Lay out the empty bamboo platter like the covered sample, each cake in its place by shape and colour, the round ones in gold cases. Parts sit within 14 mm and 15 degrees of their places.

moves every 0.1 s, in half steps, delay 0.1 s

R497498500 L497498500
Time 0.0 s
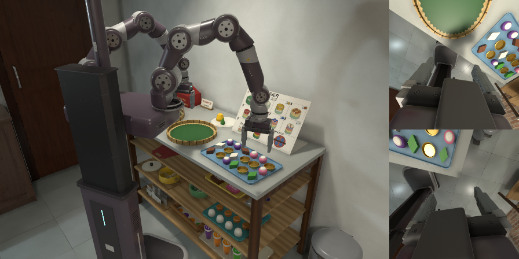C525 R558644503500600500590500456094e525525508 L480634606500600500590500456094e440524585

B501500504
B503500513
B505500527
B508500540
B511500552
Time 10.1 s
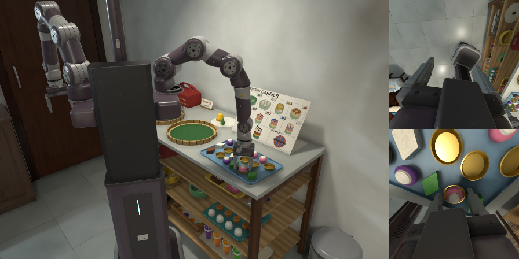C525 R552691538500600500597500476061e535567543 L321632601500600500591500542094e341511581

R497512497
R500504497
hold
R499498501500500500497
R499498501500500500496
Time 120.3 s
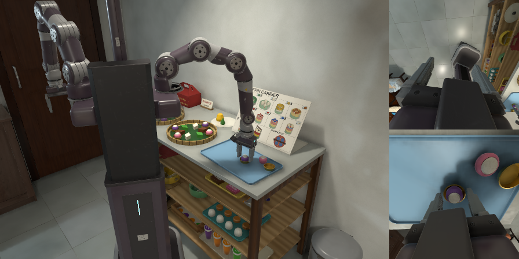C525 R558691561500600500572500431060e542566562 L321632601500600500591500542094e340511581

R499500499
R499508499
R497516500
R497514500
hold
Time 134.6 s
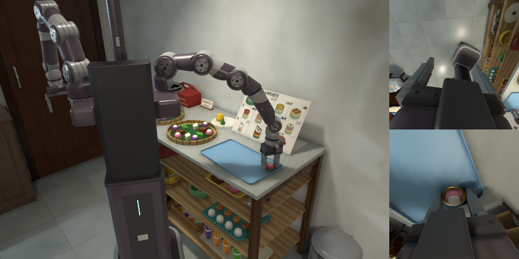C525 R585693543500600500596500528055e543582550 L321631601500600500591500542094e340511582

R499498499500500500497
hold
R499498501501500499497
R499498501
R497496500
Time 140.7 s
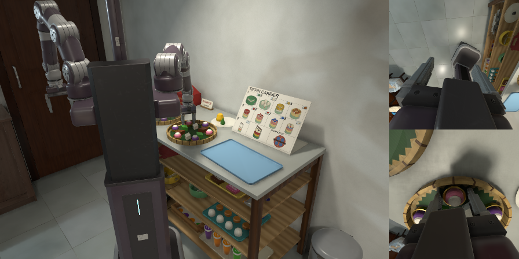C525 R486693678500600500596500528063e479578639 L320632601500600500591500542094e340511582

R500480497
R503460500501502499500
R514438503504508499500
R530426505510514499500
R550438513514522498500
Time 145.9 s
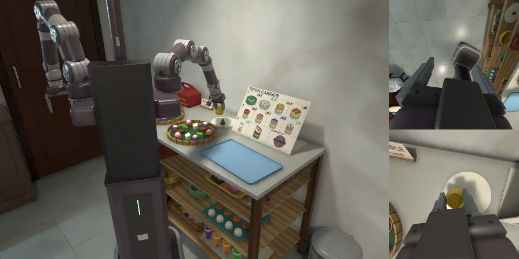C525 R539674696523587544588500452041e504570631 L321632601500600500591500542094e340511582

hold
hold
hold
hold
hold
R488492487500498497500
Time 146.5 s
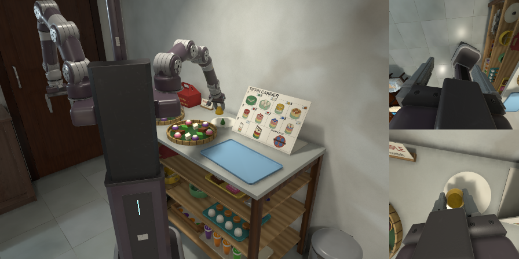C525 R539674696523587544588500452041e504570631 L321632601500600500591500542094e340511582

R474486472e494462505 Le501500499
R452486451500496500500e487446504 Le503502497
R433490434500494500500
R422494425500492500500
R418496423500490500500
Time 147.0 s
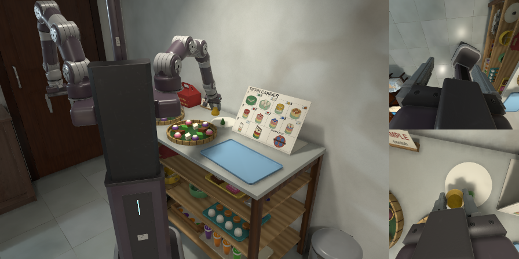C525 R528671685523586545590500456041e500558631 L321632601500600500591500542094e340511581

R418498423499490501500
R417500422499490501500
R417502422500488500500
R420506422500486500500
R421512423500486500500
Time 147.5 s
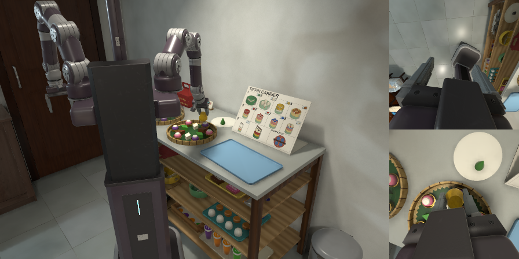C525 R507671666518586547594499465041e492553629 L320632601500600500591500542094e340511582

R426520429500486500500
R441536445500488500500
R460550463499490501500
R482554481
R496548493
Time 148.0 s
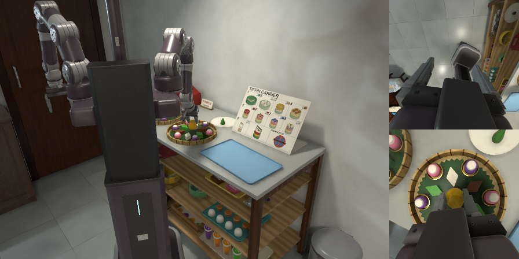C525 R492680652513587548597499475041e485563630 L320632601500600500591500542094e340511582

R500534497
R500520497
R500508497
R500502497
hold
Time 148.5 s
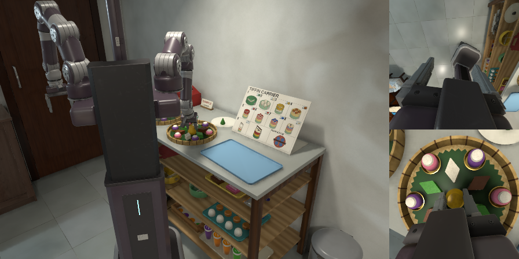C525 R491687652513586548597500475041e486568631 L320632601500600500591500542094e340511581

hold
hold
hold
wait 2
R501500499500500500515
hold
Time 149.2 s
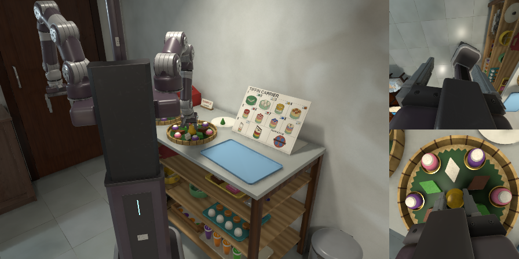C525 R491687652513587548597500475056e486568631 L320632601500600500591500542094e340511582

R501496499
R500482497
R503466500500502500500
R528454515500508500500
R557450529500514500484
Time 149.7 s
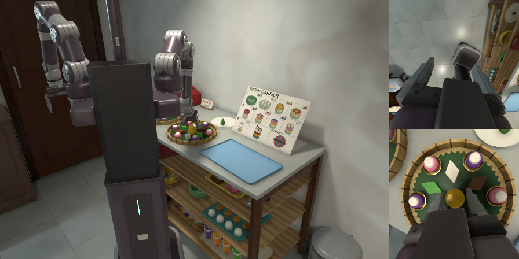C525 R493682653514587548596499473056e487562630 L320632601500600500591500542094e340511582

R582460541500518500500
R594476546500520500500
R600488549500520500500
R599494548500520500500
R597498549501518499500
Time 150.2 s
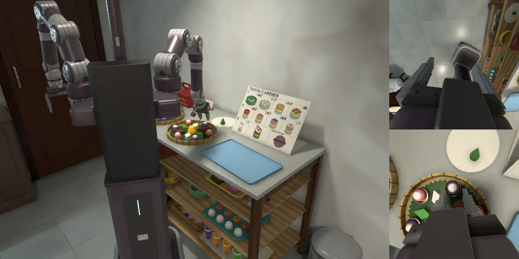C525 R517676665521587545590500457040e499557628 L321632601500600500591500542094e340511582

R597502549501516499500
R590508545500514500500
R581512540500512500500
R557516529
R533518515500504497500
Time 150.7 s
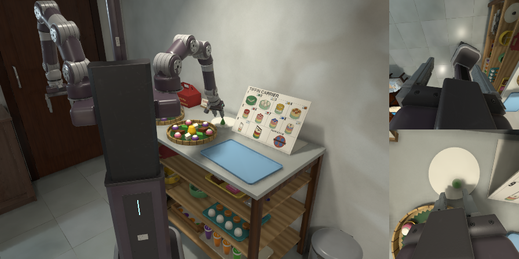C525 R539679676526587542585500447040e508565627 L321632601500600500591500542094e340511581

R513512505
hold
hold
hold
hold
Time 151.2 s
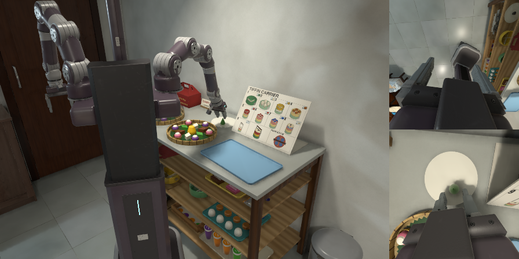C525 R540681677528587542584499446040e508568627 L321632601500600500591500542094e340511581

hold
R500498497
hold
R500498497
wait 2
R501508501501500501500
R505518506
R509530513
R512538519
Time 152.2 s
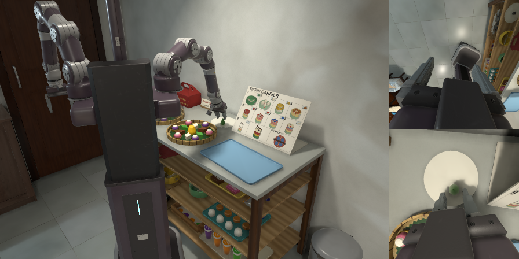C525 R541684678527587542584500446040e508573627 L320632601500600500591500542094e340511581

R512540519
R509532516
R507520510
R504512504
R501504501
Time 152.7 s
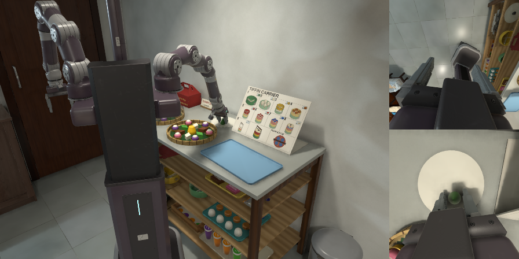C525 R544692682527587542584500446040e508583627 L321632601500600500591500542094e340511581

hold
hold
R500498497500500500497
R500498497500500500496
hold
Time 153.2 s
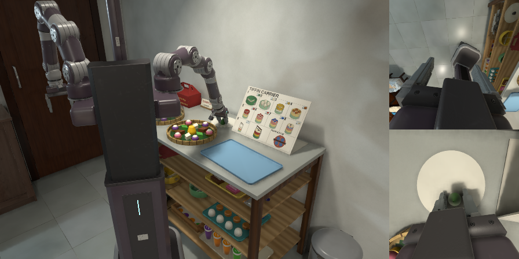C525 R544693682527587542584500446036e508584627 L321632601500600500591500542094e340511581

R499496499500500500497
hold
R499498499500500500497
hold
hold
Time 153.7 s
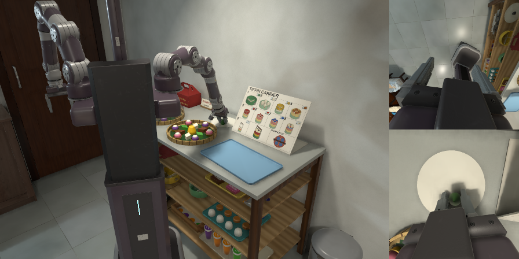C525 R544693682527587542584500446031e508584627 L320632601500600500591500542094e340511581

hold
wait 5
R500488497
R500476497
R497456494
R492448488
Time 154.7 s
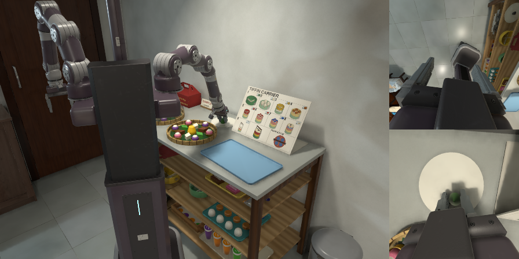C525 R544689682527587542584500446030e508579627 L321632601500600500591500542094e340511581

R492450486
R493466487
R495482491
hold
hold
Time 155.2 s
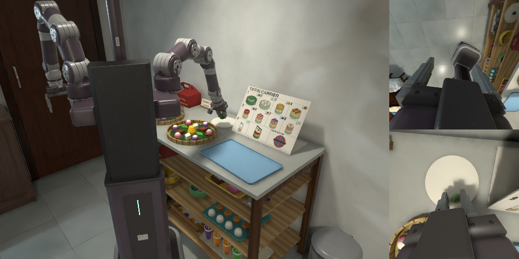C525 R542681680527587542584500446030e508570627 L320632601500600500591500542094e340511582

hold
hold
R492484494
R479470486500498500500
R452464471500494500500
R427470456500490500500
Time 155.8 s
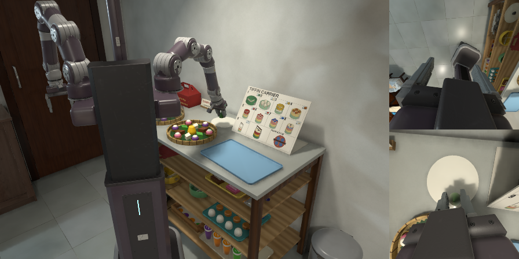C525 R539678678527587542585500447030e506564627 L321632601500600500591500542094e340511582

R409478448500488500500
R402488444500486500500
R400496442500484500500
R400500442500482500500
R402502444500480500500
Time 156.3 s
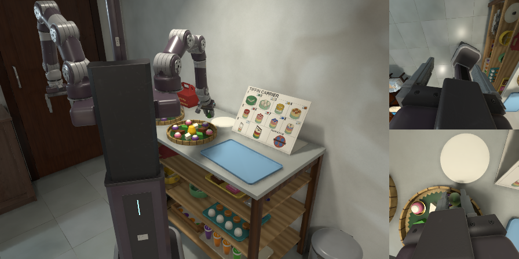C525 R516674665522586545591499457030e496555628 L320632601500600500591500542094e340511582

R404504447499480501500
R413508453500482503500
R427512459501484501500
R449522471500486500500
R470528482
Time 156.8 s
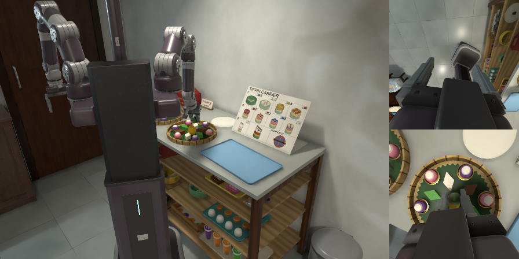C525 R494676653515586548596499472030e486557629 L320632601500600500591500542094e340511582

R486528491500496500500
R496520496501498501500
hold
hold
hold
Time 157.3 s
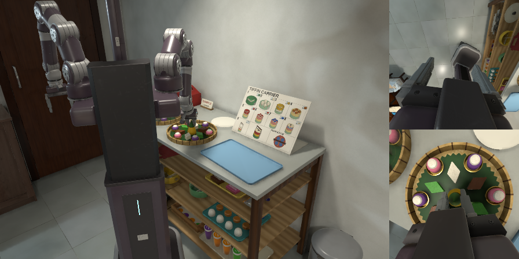C525 R491681652513586549597500475030e485562630 L320632601500600500591500542094e340511582

hold
R501500499
hold
R501498499
hold
R501498499
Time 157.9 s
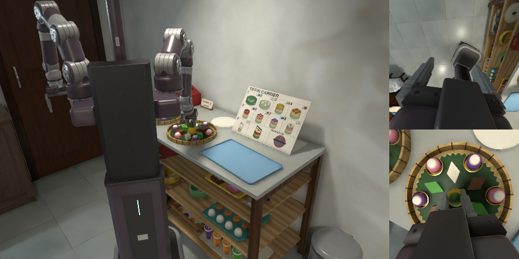C525 R491681652513586549597500475030e485562629 L320632601500600500591500542094e340511582

hold
hold
R501498499500500500512
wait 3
R499496496
R498486491
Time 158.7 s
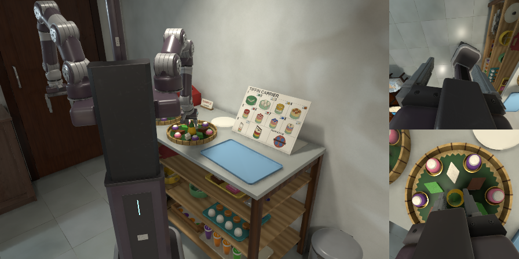C525 R491681652513586548597500475042e485562629 L320632601500600500591500542094e340511582

R495472483
R493448471
R484432465500498500500
R465424480500492500500
R448428502500484500500
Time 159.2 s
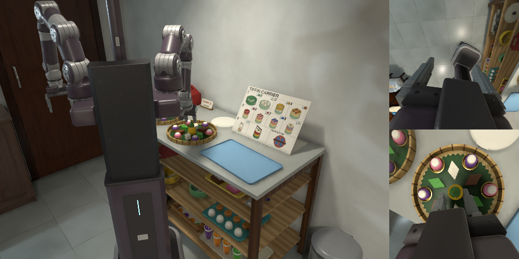C525 R489669646512586549597500476042e482549627 L320632601500600500591500542094e340511582

R434436526500476500500
R426446541500474500500
R427458545499476501500
R436466543500478503500
R453476532501484501500
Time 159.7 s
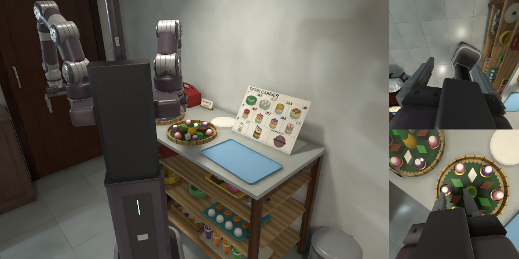C525 R471656654503587550600499495042e469535625 L320632601500600500591500542094e340511582

R471484519501490501500
R487492509
hold
hold
R501498499
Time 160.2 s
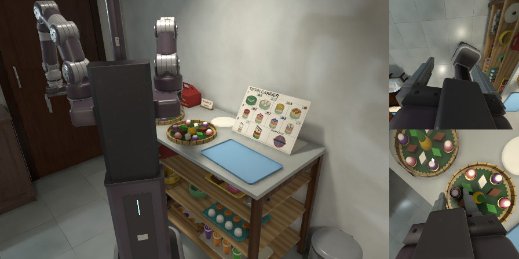C525 R466653658499586550600500501042e466534624 L320632601500600500591500542094e340511582

hold
hold
hold
hold
hold
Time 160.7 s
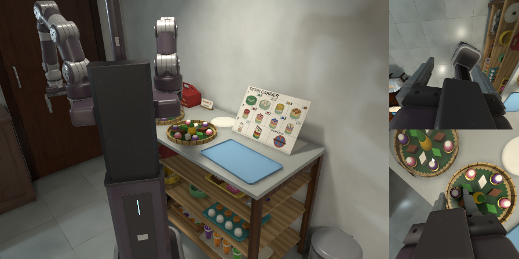C525 R466653658499586550600500501042e466534624 L320632601500600500591500542094e340511582

hold
hold
hold
hold
hold
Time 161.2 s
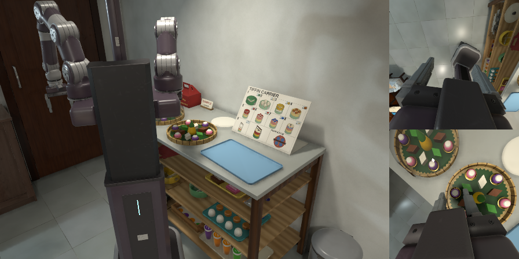C525 R466653658499586550600500501042e466534624 L320632601500600500591500542094e340511582

done
